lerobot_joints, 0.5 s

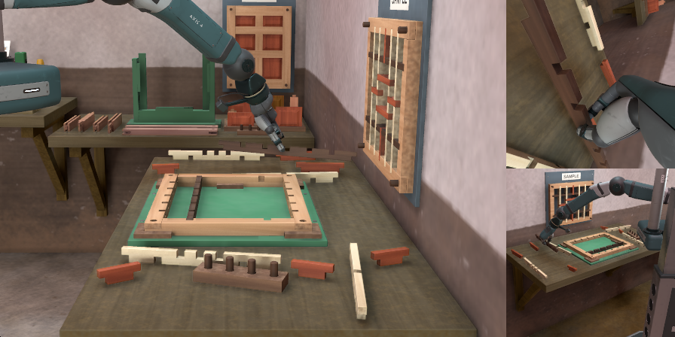R joints -71 73 53 17 -60, 320 709 70, 57 5 -82, -44 86 -26, 0, tips 15 36 124, 17 58 125, 6 44 63. Torso joints 717. Base. Camera 1269 -735 413, -57 79 -22, 81 58 1
{"j1.pos": -71.5, "j2.pos": 73.4, "j3.pos": 53.4, "j4.pos": 17.5, "j5.pos": -60.3, "grip.pos": 0, "thumb_x.pos": 15.1, "thumb_y.pos": 36.3, "thumb_z.pos": 123.7, "index_x.pos": 16.9, "index_y.pos": 58.0, "index_z.pos": 125.0, "middle_x.pos": 6.4, "middle_y.pos": 44.0, "middle_z.pos": 63.3, "t1.pos": 716.8, "forward.pos": 0.0, "left.pos": 0.0, "turn_left.pos": 0.0}

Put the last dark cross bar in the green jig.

{"j1.pos": -71.0, "j2.pos": 67.2, "j3.pos": 59.6, "j4.pos": 17.4, "j5.pos": -58.8, "grip.pos": 0, "thumb_x.pos": 17.2, "thumb_y.pos": 49.6, "thumb_z.pos": 119.4, "index_x.pos": 18.6, "index_y.pos": 44.1, "index_z.pos": 119.5, "middle_x.pos": 6.4, "middle_y.pos": 44.4, "middle_z.pos": 62.9, "t1.pos": 716.9, "forward.pos": 0.0, "left.pos": 0.0, "turn_left.pos": 0.0}
